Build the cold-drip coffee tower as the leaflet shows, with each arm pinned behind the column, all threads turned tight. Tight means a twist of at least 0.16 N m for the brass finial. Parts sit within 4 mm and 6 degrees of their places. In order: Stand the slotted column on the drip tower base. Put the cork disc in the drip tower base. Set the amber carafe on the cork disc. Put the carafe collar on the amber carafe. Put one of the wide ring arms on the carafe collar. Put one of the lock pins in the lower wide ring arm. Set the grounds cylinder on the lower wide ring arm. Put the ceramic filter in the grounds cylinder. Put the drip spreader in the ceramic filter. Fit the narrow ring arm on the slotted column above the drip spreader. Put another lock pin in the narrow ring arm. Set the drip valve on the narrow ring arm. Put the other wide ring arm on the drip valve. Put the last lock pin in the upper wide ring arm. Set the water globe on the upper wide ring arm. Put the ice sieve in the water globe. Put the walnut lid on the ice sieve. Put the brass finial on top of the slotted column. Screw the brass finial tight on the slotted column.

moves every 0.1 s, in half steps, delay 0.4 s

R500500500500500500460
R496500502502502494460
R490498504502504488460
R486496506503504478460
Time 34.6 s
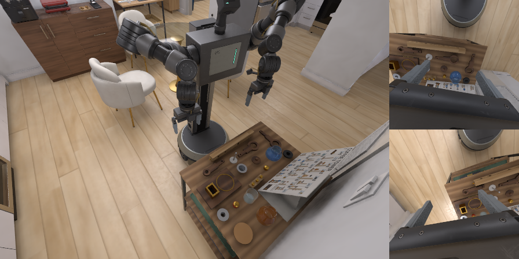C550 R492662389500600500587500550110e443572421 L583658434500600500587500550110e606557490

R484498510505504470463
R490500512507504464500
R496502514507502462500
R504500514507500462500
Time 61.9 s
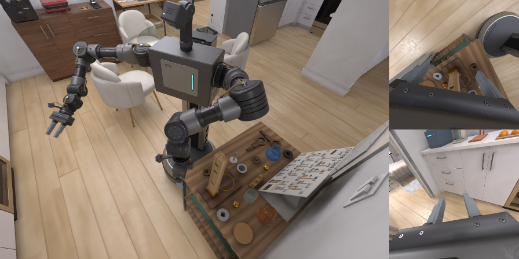C550 R308693396469533411406500533044e335634510 L490683338506600499521500598110e541588353

L545516459498460498500
L545518461498460498500
L543520461500460498500
L541522463500460500500
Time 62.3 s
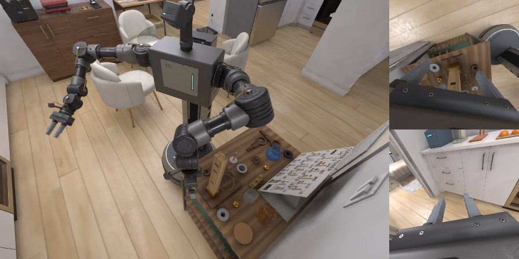C550 R308693396469533411405500533044e335634510 L500687329509600502488499599110e546593351

L541522465500460500500
L545524465498458500500
L543524467498460502500
L543526467498460502500
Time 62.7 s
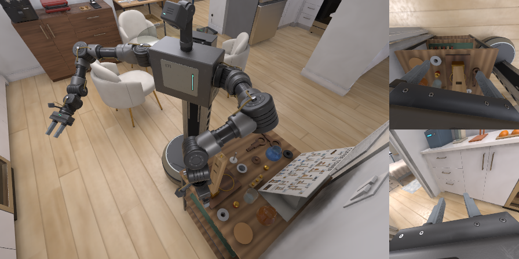C550 R308693396469533411405500533044e335634510 L509690320510599504461500592110e550597349

L541526469498460502500
L541528471496458502500
L541530471494458502500
L541532471494460504500
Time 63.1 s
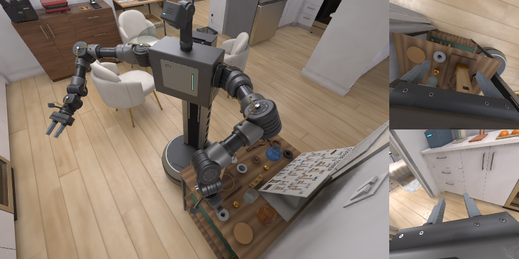C550 R308693396469533411405500533044e335634510 L517694314508599506439500579110e555603348

L541532471494460504500
L541534475494460502500
L541534475492460502500
L541536475490460502500
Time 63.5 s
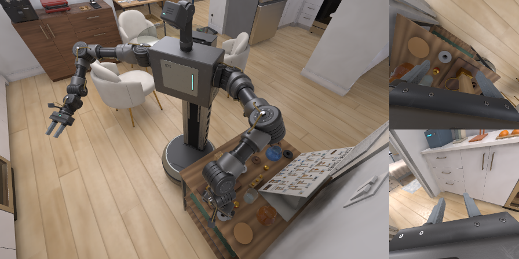C550 R308693396469533411405500533044e335634510 L526701307504600506417500555110e560608347

L541536477490460502500
L541536479490462502500
L541538481488462500500
L543540481488460500500
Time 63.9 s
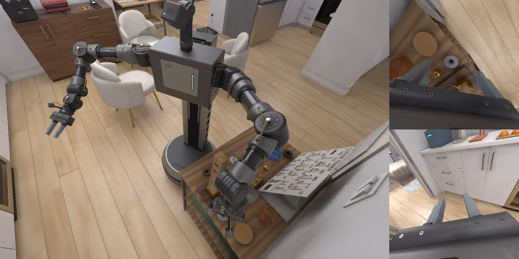C550 R308693396469533411405500533044e335634510 L534707302501600503406500533110e566615347

L541540481488460498500
L543538481488460498500
L541540481488462498500
L543540483488462496500
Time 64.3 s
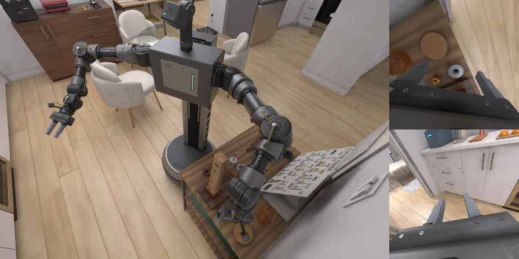C550 R308693396469533411405500533044e335634510 L543715297500600495400500502110e573621348

L538534485488466496500
L534528487490470496500
L526522489494478498500
L518516493496484498500
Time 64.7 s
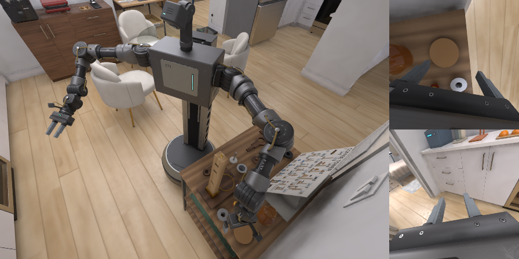C550 R308693396469533411405500533044e335634510 L552723293503599488403500474110e577627350

L508508496
hold
L500500500
hold
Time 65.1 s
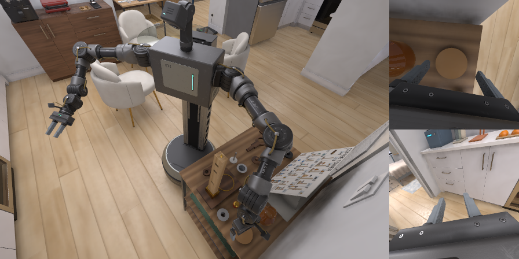C550 R308693396469533411405500533044e335634510 L559730291509598483411500454110e578632350

hold
hold
hold
L502516502500498500500
L502530504
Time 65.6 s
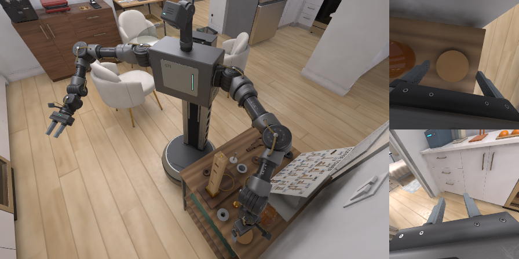C550 R308693396469533411405500533044e335634510 L560731290510598482413500452110e578633350

L502534506
L500526502498500500500
L502516502
L500508500500500500473
L500504500
L500504500
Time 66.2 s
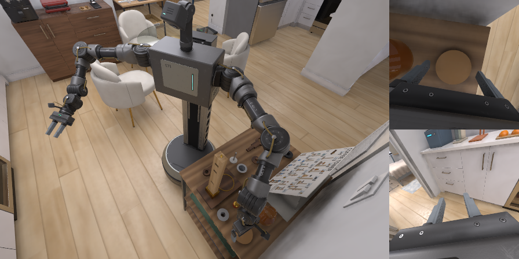C550 R308693396469533411405500533044e335634510 L560734291510598482413500451110e577635350

hold
hold
hold
L502478504500502500495
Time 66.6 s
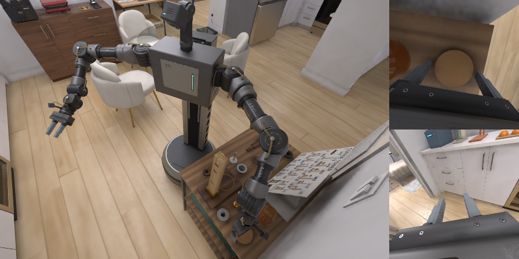C550 R308693396469533411405500533044e335634510 L560737291510598482413500451105e577637350

L504454510
L511430526500508500500
L515424548500514500500
L514418568500520500500
L508420582500526500500
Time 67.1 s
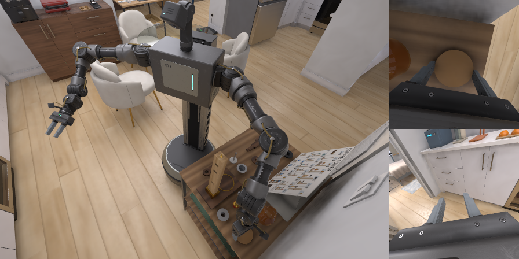C550 R308693396469533411406500533044e335634510 L560737291510598482413500451088e577636350

L499426592502532500500
L489436600502538500500
L481446603502540500500
L479458601502540500500
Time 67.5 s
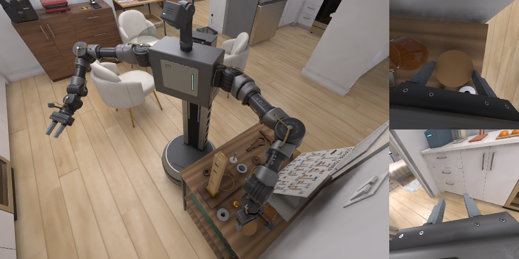C550 R308693396469533411405500533044e335634510 L563724298509598481410500457088e591627356

L475476597502540500500
L471500591502542500500e521496519
L462528583502542500500e510506508
L458548573502542500500e498516496
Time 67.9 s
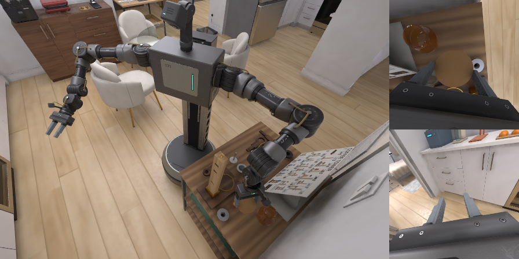C550 R308693396469533411405500533044e335634510 L562710316505598479402500479088e606621366

L458566567502540500500
L460572559500536500500
L467566547500530502500
L475556533500522502500
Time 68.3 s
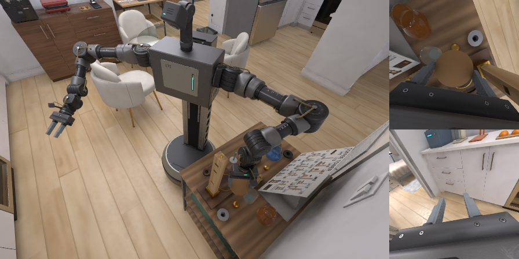C550 R308693396469533411405500533044e335634510 L556706335499598478400500507088e611621370

L487546518500512500500
L494538508
L500522502500502500500
hold
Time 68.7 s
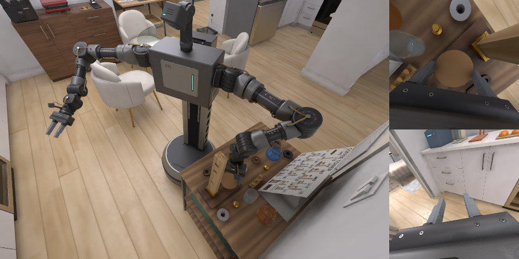C550 R308693396469533411406500533044e335634510 L547721349493598480407501536088e607627366

hold
hold
hold
hold
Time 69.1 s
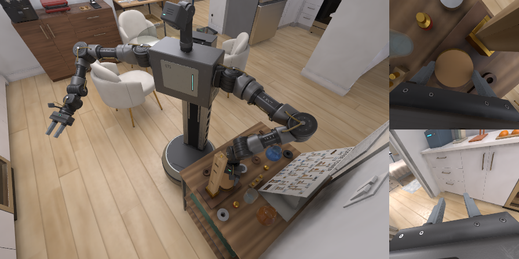C550 R308693396469533411406500533044e335634510 L545728351492598480409501541088e605631365

L500500500
hold
hold
L500502500
L498506500
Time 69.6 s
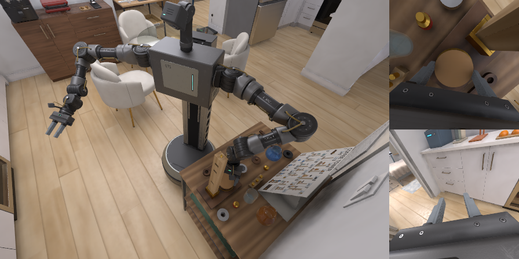C550 R308693396469533411405500533044e335634510 L545729351492598481409500541088e605631365

L498510500
L500510502500498502500
L500510502
L500510502
L500510500
L500510500
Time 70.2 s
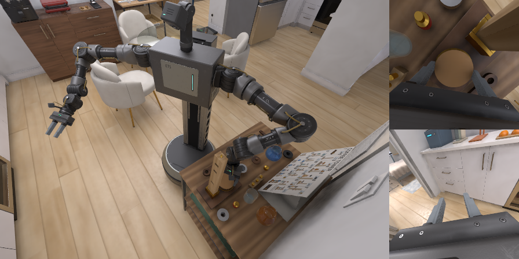C550 R308693396469533411405500533044e335634510 L545730351492598481409501541088e605632365

L500508500
hold
hold
hold
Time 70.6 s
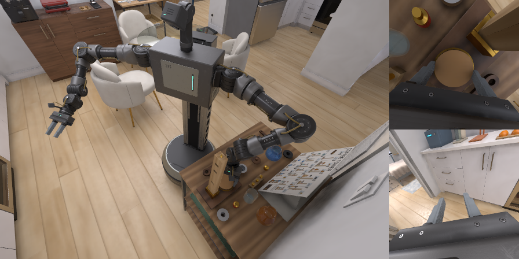C550 R308693396469533411405500533044e335634510 L545732352491598480409500540088e605633365

L500500500502500500513
hold
L500498500
hold
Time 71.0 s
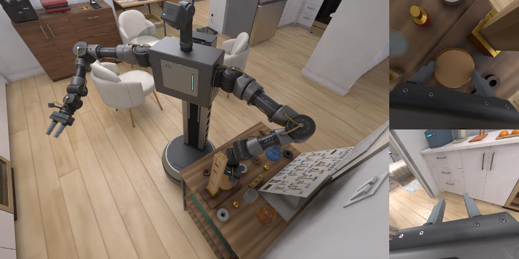C550 R308693396469533411405500533044e335634510 L545733352491598480409500541088e605633365

hold
hold
hold
hold
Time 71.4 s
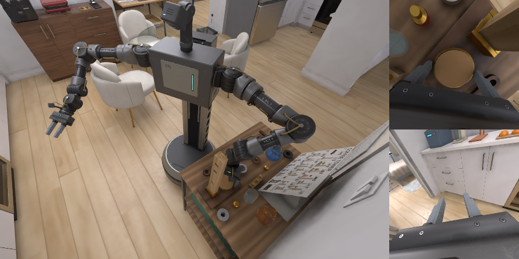C550 R308693396469533411405500533044e335634510 L545733352491598481409499541101e605633365

L502478504
L506456504498498500471e512474508
L514440494496488500500e518468511
L523438479494476502500e523466519
L533440465490468502500e529476523
L539444455490464502500e527478525
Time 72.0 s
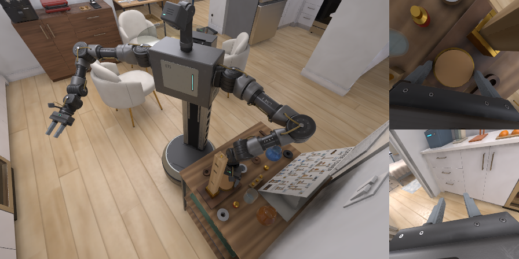C550 R308693396469533411405500533044e335634510 L545731352491598481409499540101e605633365

L548456445488462502500
L556464436488462502500
L564474430488462500500
L570478424488462498500
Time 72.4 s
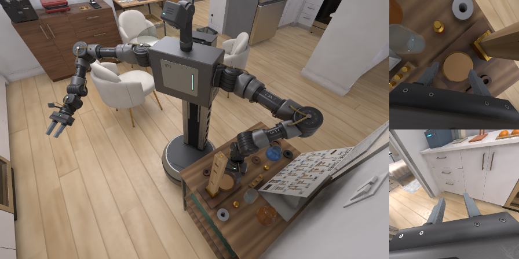C550 R308693396469533411405500533044e335634510 L549719348493597476404500527072e610626369

L572482422488462498500
L574486424488462498500
L578490426490462496500
L578494428492462496500
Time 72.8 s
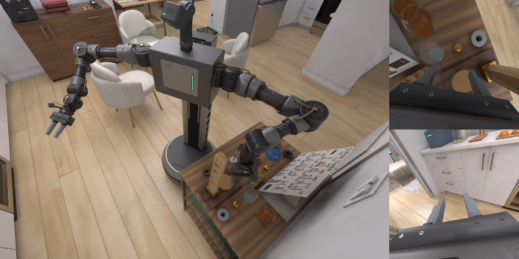C550 R308693396469533411405500533044e335634510 L560711336499594467400499501072e616625375

L572500436494466498500e492492490
L562504446496470498500e490490490
L549504459498476498500e490498490
L535504471498484498500e492502490
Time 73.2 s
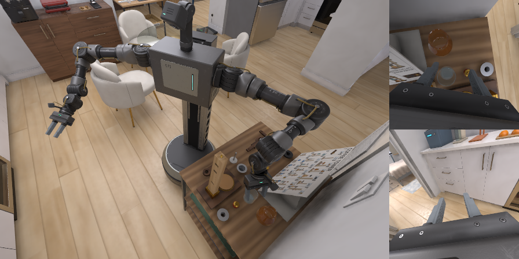C550 R308693396469533411405500533044e335634510 L576708321510592461403500475072e618625377

L520502485500492500500
hold
hold
hold
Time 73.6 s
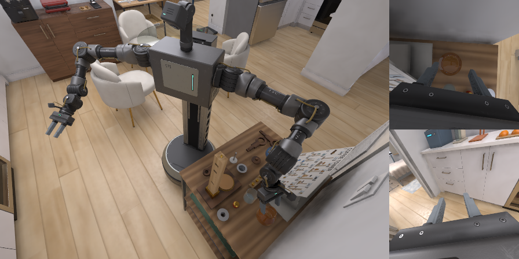C550 R308693396469533411405500533044e335634510 L588708311518591462410500456072e616624375

hold
hold
hold
L500516502
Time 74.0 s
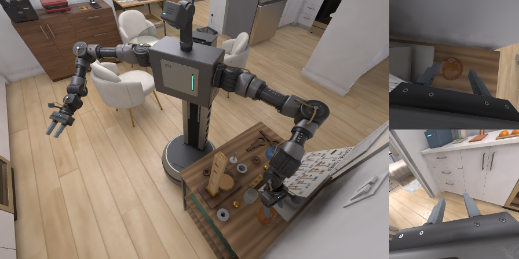C550 R308693396469533411405500533044e335634510 L591709308520591463413500451072e616624375

L500530502
L500538502
L500534500
L500528500
L500524500498498500500
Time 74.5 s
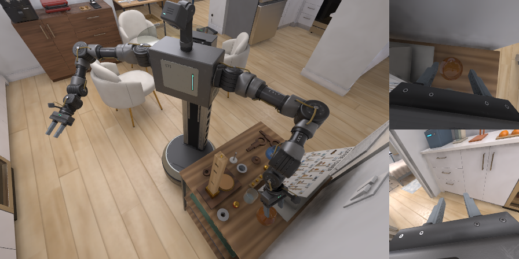C550 R308693396469533411405500533044e335634510 L591709308520591463413500451072e616624375

L500516502
L500510500500500500473
L500504500
L500502500
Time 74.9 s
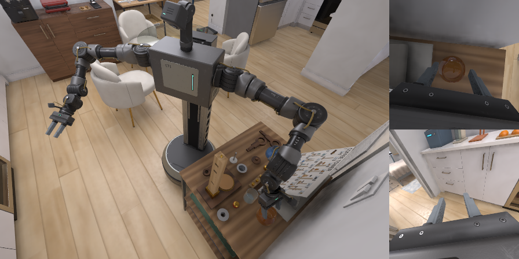C550 R308693396469533411405500533044e335634510 L591716308520591463413500451072e615626374

hold
hold
hold
L498478500500502500493
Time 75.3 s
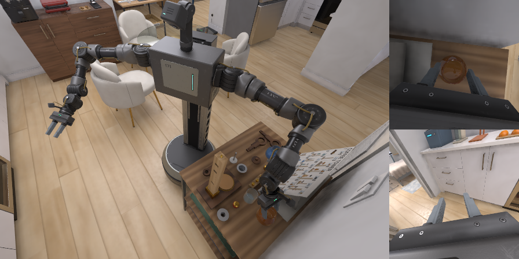C550 R308693396469533411405500533044e335634510 L591719308521591463413500451056e614627373

L492454496500506500500
L474436489498518500500
L457430483498528500500
L445428480500536500500
L443428478500540500500
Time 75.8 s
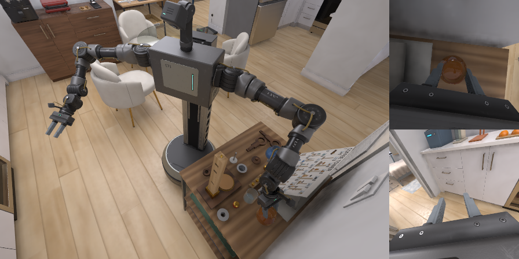C550 R308693396469533411405500533044e335634510 L591718308521591463413500451052e614627373

L448438486500542500500
L452446495500542500500
L460460507500540500500
L464472517500540500500e512488516
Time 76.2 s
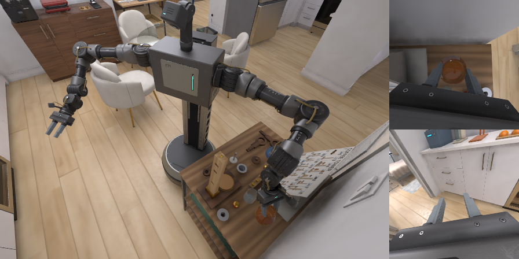C550 R308693396469533411405500533044e335634510 L585707306515590460407500464052e615623374

L471484527500542500500e519494521
L475492533500542500500e523504525
L477496539500540500500
L477498539500540500500
